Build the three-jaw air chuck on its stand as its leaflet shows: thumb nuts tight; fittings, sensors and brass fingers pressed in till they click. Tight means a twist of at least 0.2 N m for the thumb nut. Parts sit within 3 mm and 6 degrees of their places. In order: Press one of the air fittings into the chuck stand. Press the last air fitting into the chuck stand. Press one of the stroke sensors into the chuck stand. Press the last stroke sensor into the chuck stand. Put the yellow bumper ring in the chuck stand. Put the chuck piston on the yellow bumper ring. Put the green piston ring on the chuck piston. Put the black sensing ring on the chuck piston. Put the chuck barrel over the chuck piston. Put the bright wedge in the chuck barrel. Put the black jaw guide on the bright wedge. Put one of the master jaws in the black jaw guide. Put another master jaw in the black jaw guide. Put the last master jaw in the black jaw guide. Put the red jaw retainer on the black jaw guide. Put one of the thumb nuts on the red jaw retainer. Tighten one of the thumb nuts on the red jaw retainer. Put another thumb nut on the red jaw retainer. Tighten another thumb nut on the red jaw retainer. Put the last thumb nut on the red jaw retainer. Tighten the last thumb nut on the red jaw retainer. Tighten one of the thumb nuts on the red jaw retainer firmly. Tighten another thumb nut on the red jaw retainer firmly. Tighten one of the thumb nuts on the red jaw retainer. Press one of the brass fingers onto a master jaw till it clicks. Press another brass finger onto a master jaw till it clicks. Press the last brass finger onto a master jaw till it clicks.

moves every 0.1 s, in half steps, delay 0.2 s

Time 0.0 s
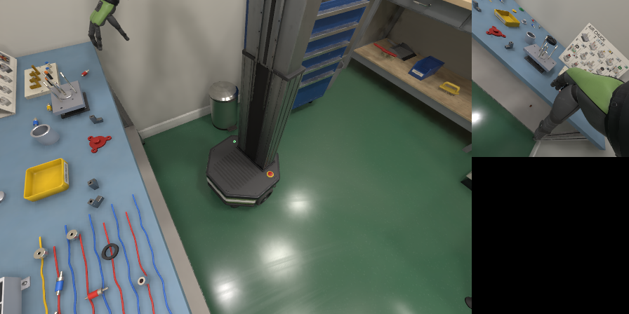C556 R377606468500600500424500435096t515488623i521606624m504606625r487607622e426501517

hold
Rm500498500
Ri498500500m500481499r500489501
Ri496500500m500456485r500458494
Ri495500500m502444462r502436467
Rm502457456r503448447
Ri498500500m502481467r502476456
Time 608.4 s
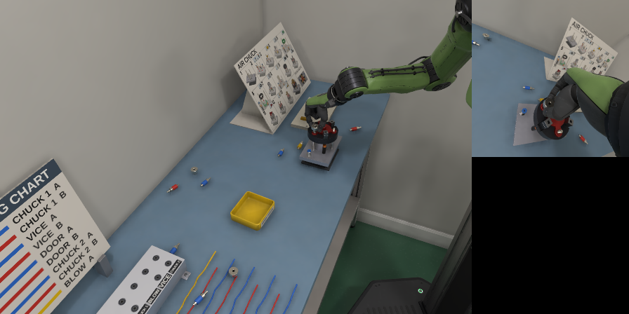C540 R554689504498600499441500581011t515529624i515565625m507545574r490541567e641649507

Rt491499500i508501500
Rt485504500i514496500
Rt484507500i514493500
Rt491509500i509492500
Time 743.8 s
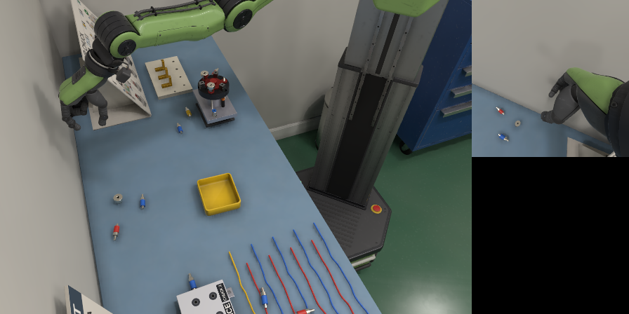C549 R414655409500600500404500473024t515520624i516574625m506544574r490540566e493616465

R500502500
R500510500e500510500
R502520500e500522500
R502530500e500532500
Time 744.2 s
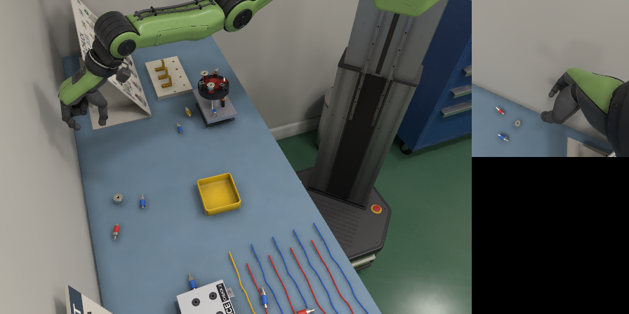C549 R414655409500600500404500473024t515520624i516574625m506544574r490540566e493616465

R500536500e500538500
R500546500e500544500
R500554500e500546500
R500552500e500546500
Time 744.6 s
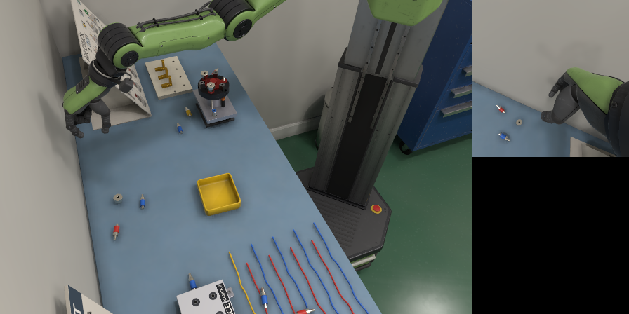C549 R414662409500600500404500473024t515520624i516574625m506544574r490540566e493622465

R500548500e500546500
R500544500e500546500
R500542500e500544500
R500542500e500544500
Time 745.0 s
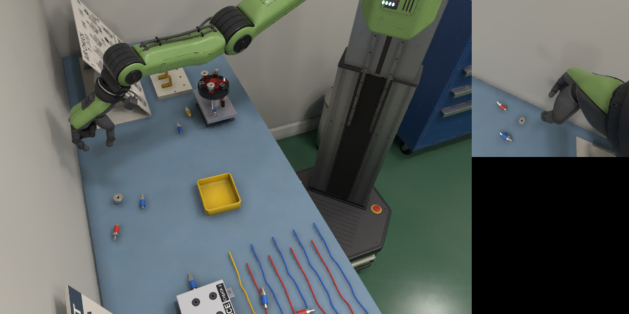C549 R414675409500600500404500473024t515520624i516574625m506544574r490540566e493634465

R500544500e500544500
R502544500e500546500
R502544500e500544500
R500542500e500542500
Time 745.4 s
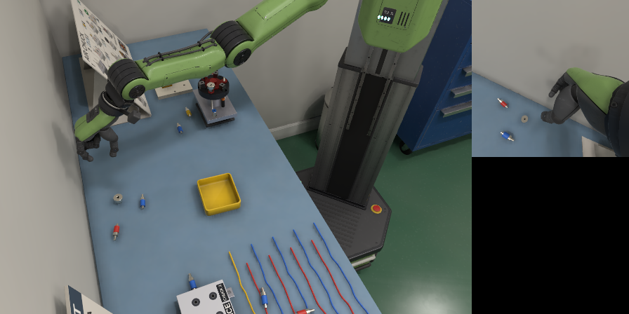C549 R414684409500600500404500473024t515520624i516574625m506544574r490540566e493643465

R500542500e500542500
R500542500e500544500
R500544500e500544500
R500542500e500544500
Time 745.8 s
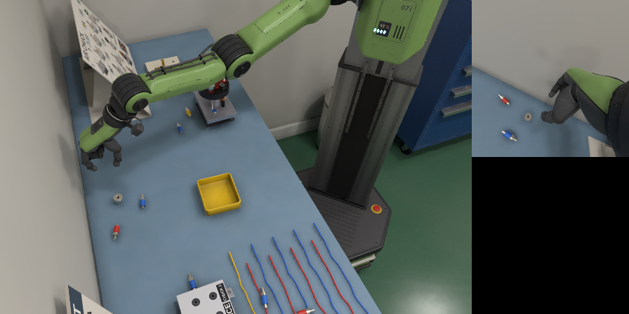C549 R414692409500600500404500473024t515520624i516574625m506544574r490540566e493650465

R500542500e500544500
R502542500e500544500
R502542500e500542500
R500540500e500540500
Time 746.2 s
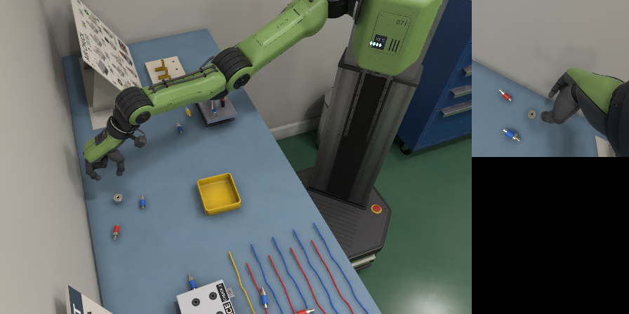C549 R414702409500600500404500473024t515520624i516574625m506544574r490540566e493662465

R500542500e500542500
R500538500e500542500
R500532500e500542500
R500524500e498534500
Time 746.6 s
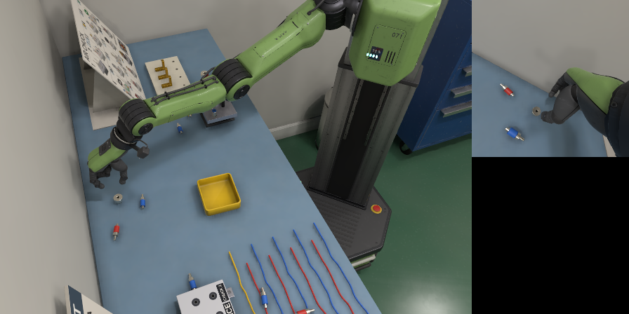C549 R414711409500600500404500473024t515520624i516574625m506544574r490540566e493671465

R502514500
hold
hold
hold
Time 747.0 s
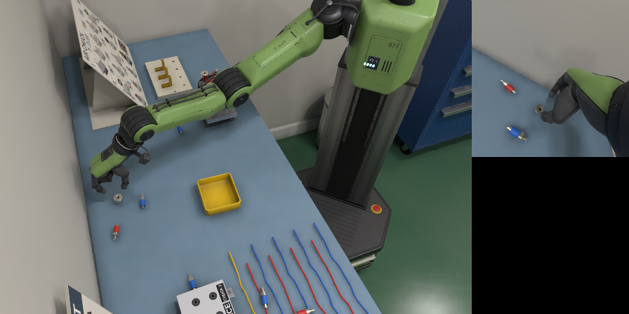C549 R414714409500600500404500473024t515520624i516574625m506544574r490540566e493676465

hold
R500502502
R500500504500502500500
hold
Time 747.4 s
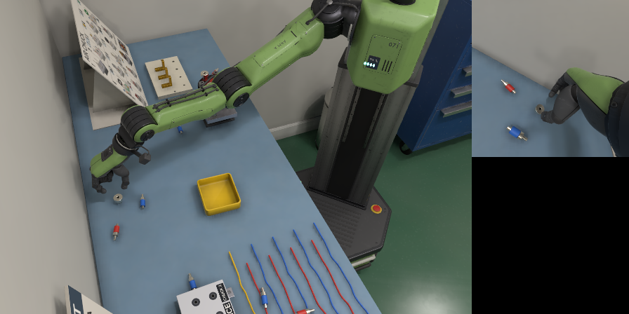C549 R414715409500600500404500473024t515520624i516574625m506544574r490540566e493675465

hold
R500500500
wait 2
R502512498
R504526496500498500500
R506538494
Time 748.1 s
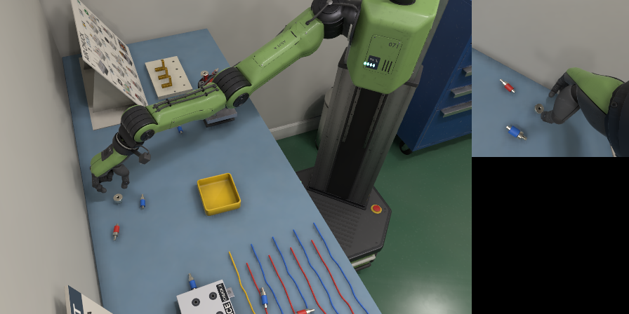C549 R414715410500600500403500474024t515520624i516574625m506544574r490540566e493676465

R506540496500498500500
R504534498500498500500
R502524500
R500514500
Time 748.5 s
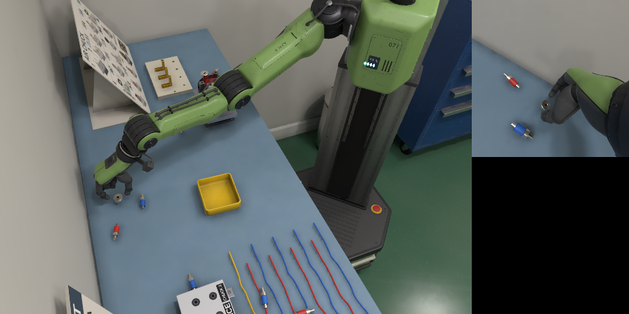C549 R415723409500600500404500473024t515520624i516574625m506544574r490540566e494678465

hold
hold
hold
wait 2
R502498498
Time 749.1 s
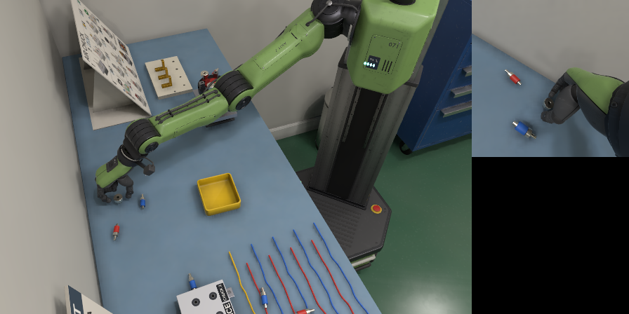C549 R415725409500600500404500473024t515520624i516574625m506544574r490540566e494678465

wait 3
Rt500505500i500495500
hold
Rt500505500
Rt500504500i500495500
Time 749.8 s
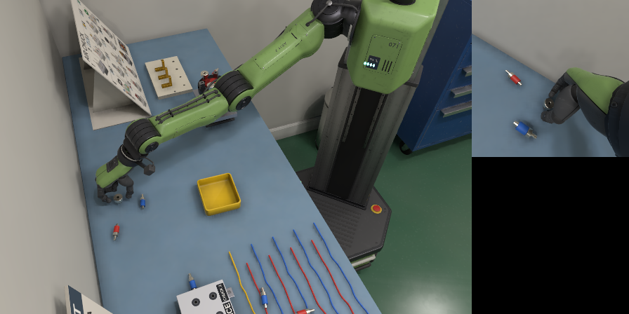C549 R415725409500600500404500472023t515521624i516573625m506544574r490540566e495678465

Rt500504500i500495500
Rt500504500i500495500
Rt500504500i500495500
Rt499500500i500498500
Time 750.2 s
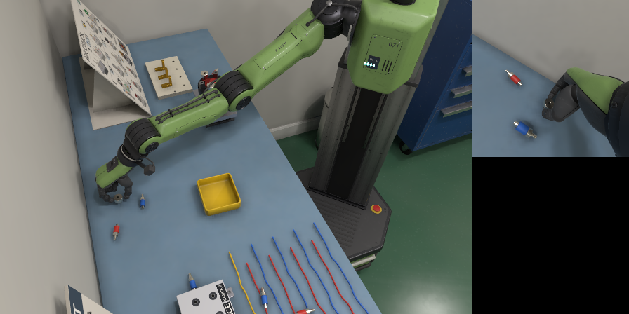C549 R415725409500600500404500472013t515527624i516566626m506544574r490540566e494678465

Rt500504499i500494498m500500499
Rt501508498i501491497m500500497r500500497
hold
Rt501510498i501492498m500500497
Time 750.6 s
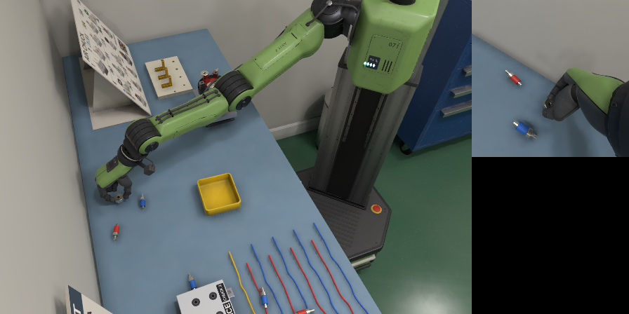C549 R415725409500600500404500472011t515528624i515564625m506544574r490540566e494678465

Rm500500497r500500497
Rm500500497
Rm500500497r500500497
R500488500
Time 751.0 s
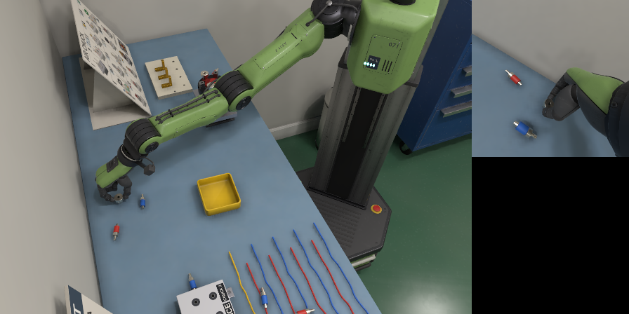C549 R415725409500600500404500472010t515529624i515564625m506544570r490540562e494678465

R500464500m500500497r500501497
R502438498500500502500
R504416494498500504500
R508404492496498506500m500500497r500501498
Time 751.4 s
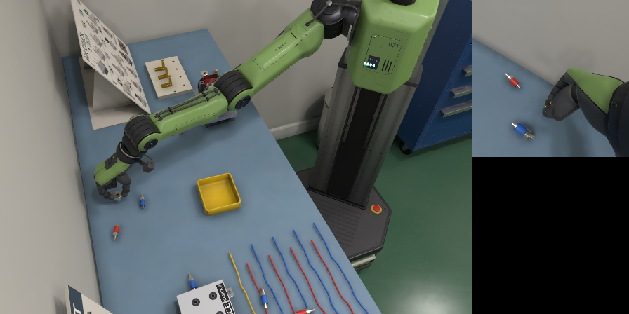C549 R415720409500600500404500473010t515529624i515564625m507544567r490541558e494678465

R512396492496498506500
R516396494496498506500
R520396498494498508500m500501499r500501499
R526398502494498508500
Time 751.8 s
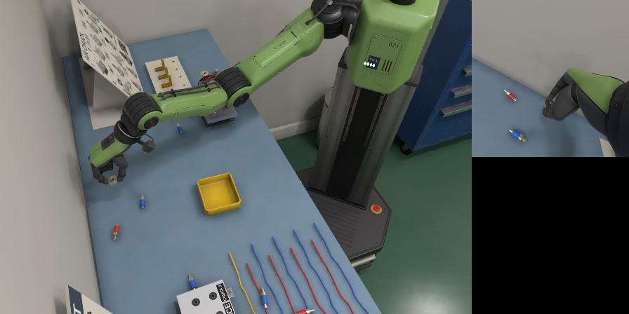C549 R418697407495600497404494471010t515529624i515564625m507544563r490542556e493675465

R530400506496498508500
R534400510496496508500
R540402514496496508500
R546404520494498508500
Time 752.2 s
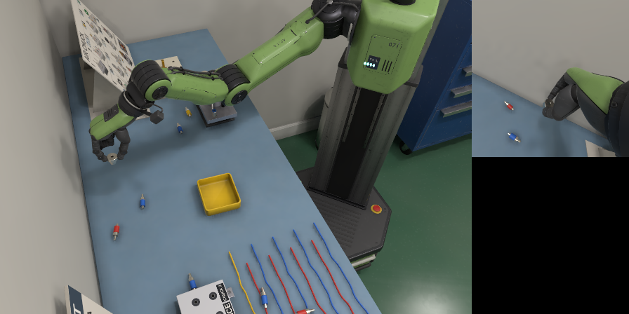C549 R422678408489599493405488470011t515529624i515564625m507545563r490543555e492673465

R548410524494498508500
R548418526496498508500
R548428528496498508500
R544438526496498506500
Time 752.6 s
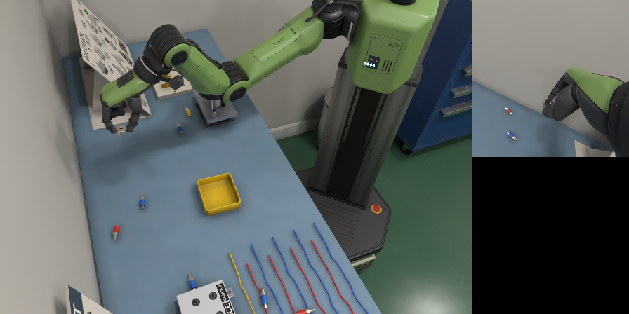C549 R432658412483598489407480469011t515529624i515564625m507545563r490543555e491671465

R540450524498498506500
R528466518
R514484508
R502496502500500500500
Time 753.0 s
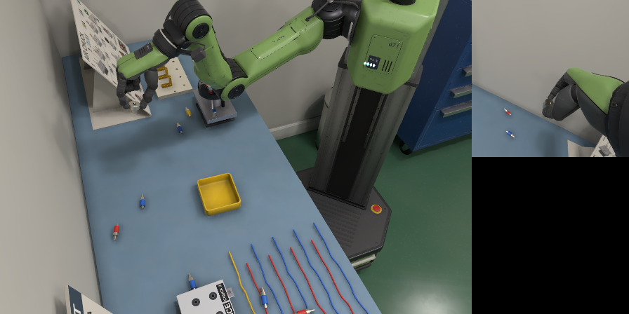C549 R441646417478596486409474468011t515529624i515564625m507545563r490543555e490669465

hold
hold
B500500497
B500500488
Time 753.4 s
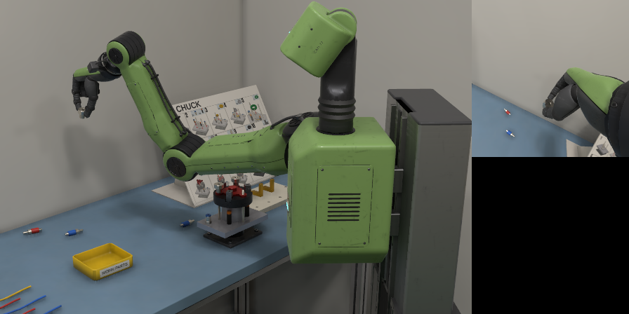C519 R403610656477596514432474569011t515529624i515564625m507545563r490543555e467633633

B500500475
B500500462
R503500504 B500500450
B500500440
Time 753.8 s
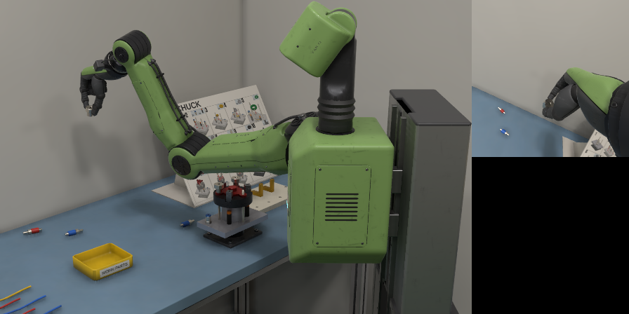C519 R409610663478596515435474572011t515529624i515564625m507545563r490543555e470633636

R502498501 B500500432
B500500426
R503498499 B500500423
B500500423
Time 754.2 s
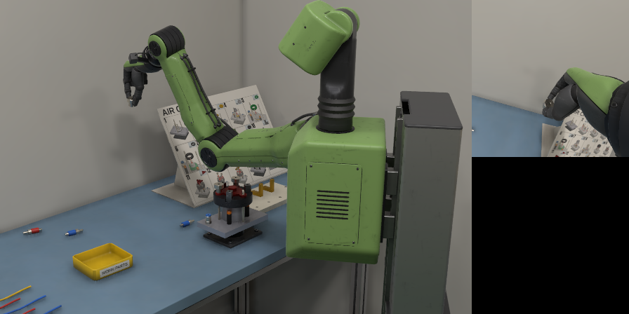C519 R433610688481596519450474582011t515529624i515564625m507545563r490543555e487633649

B500500424
B500500428
B500500433
Rt499509498 B500500441
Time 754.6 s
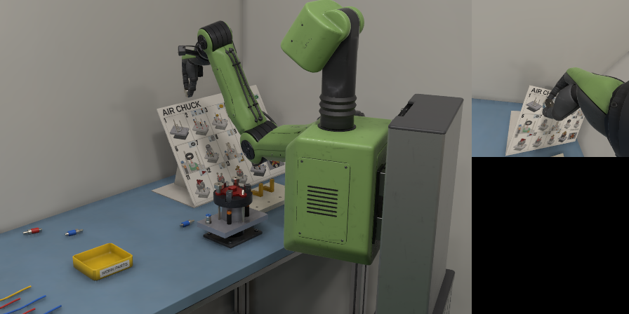C519 R468610711486596523470474592011t515529624i515564625m507545563r490543555e512633661

B500500452
R498500499 B500500464
R496500498 B500500477
Rt502509498 B500500490
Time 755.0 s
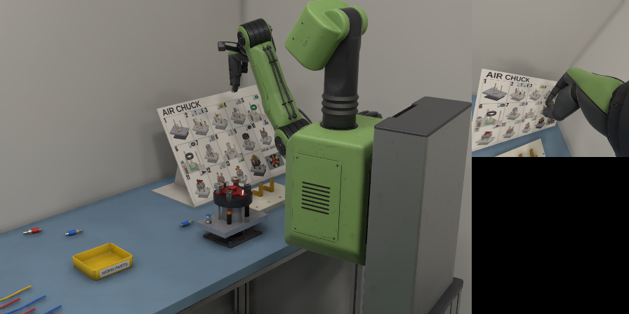C519 R499610723490596525486474596011t513529624i515564625m507545563r490543555e536633666

R496500498
hold
hold
hold
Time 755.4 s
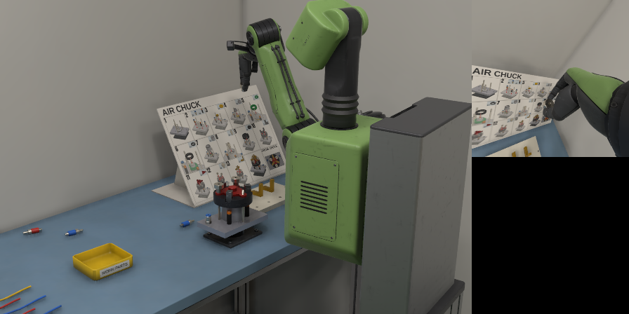C519 R501610724490596525487474596011t514529624i515564625m507545563r490543555e538633667

hold
R515502514506504501500
R532504531513510502500
R551502546520514500500
R563500554526514501500
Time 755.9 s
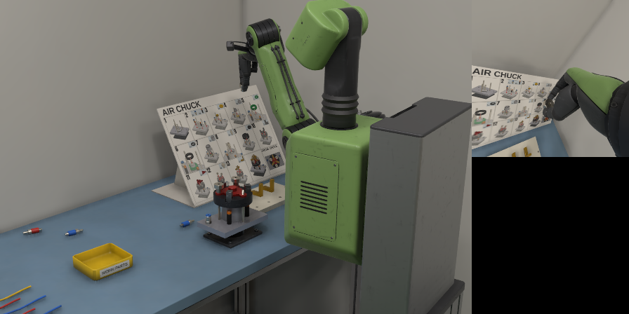C519 R502610725491596526488473595011t514529624i515564625m507545563r490543555e539634667

R567494554531514499500
R569488550534514498500
R567482545534510498500
R562476538535508497500
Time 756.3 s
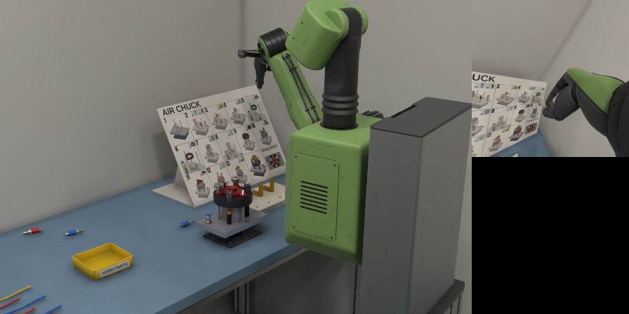C519 R514610737494590544498456590011t514529624i515564625m507545563r490543555e553638669

R554468530534504494500
R546464524535500492500
R537460515536496490500
R529458509534492489500
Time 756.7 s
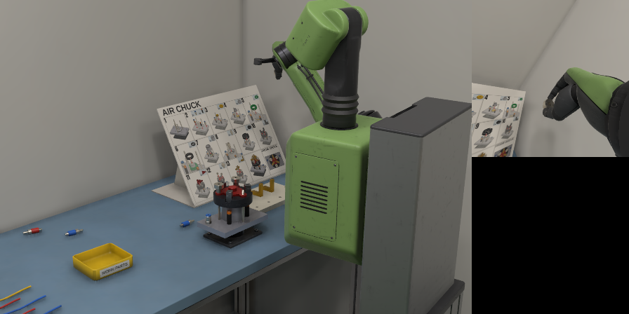C519 R528604746499576565501435576011t514529624i515564625m507545563r490543555e570638669

R516458503532490489500t502509497i501492498
R505458498530486488500
R495460491528482487500
R487464485525480485500
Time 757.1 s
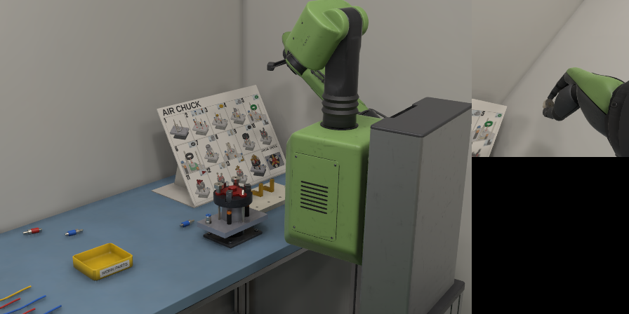C519 R534594749500555583491417555011t515529624i515564625m507545563r490543555e590632667

R476468480523478484500
R469474476521476483500
R464480474518474482500
R459486470516474481500
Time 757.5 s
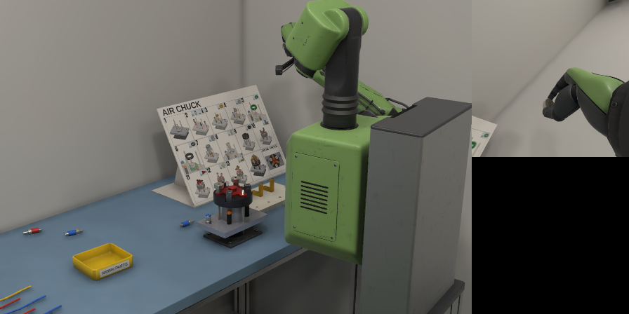C519 R531586746492540591474411537010t515529624i515564625m507545563r490543555e601623664

R455492465511472481500
R451498463509472482500
R448504460507470481500
R446510459505470480500
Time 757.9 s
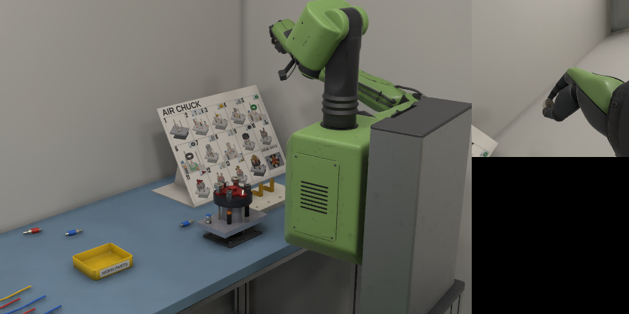C519 R523583741481532593458412522010t515529624i515564625m507545563r490543555e606614662

R447516457503470479500
R447520453501472479500
R450526452500472478500
R450530452497472479500
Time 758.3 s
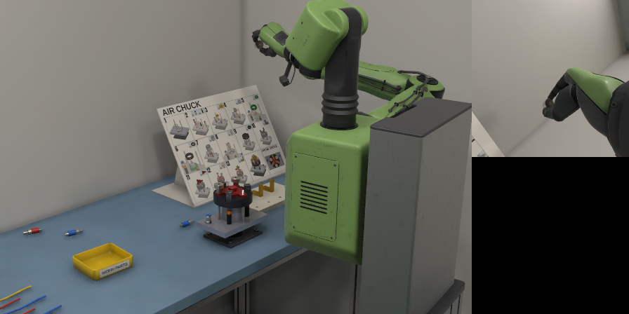C519 R510586730464533587441419506010t515529624i515564625m507545563r490543555e609601660

R452536451495472478500
R455540450493472477500
R459542447491472476500
R461544446491474476500
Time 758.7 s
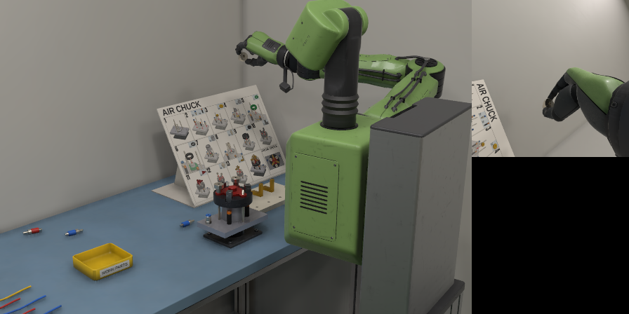C519 R500592721455540580430429496010t515529624i515564625m507545563r490543555e609592659

R467548444491474478500
R470552446489476477500
R473552445487476476500
R476554442487476476500
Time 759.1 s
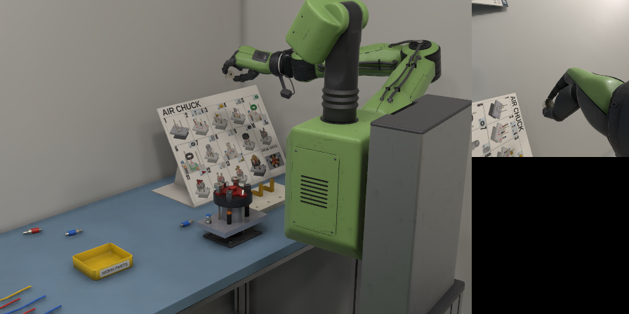C519 R491604707448555565420443484010t515529624i515564625m507545563r490543555e605580658

R481554442487478476500
R486552445486480473500
R490556442484480473500
R494554442483480474500
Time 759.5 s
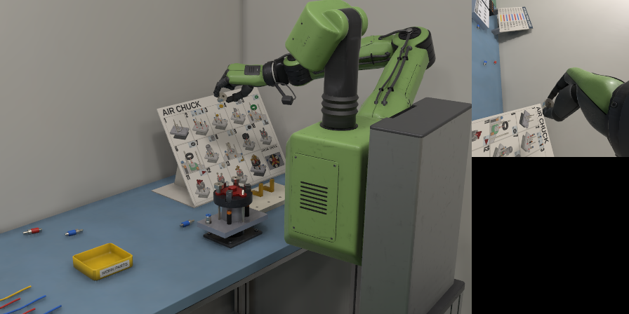C519 R487616695449569551414456475010t515529624i515564625m507545563r490543555e598572657

R499554442483480474500
R503554442483482474500
R506554441484482473500
R510550443484482473500
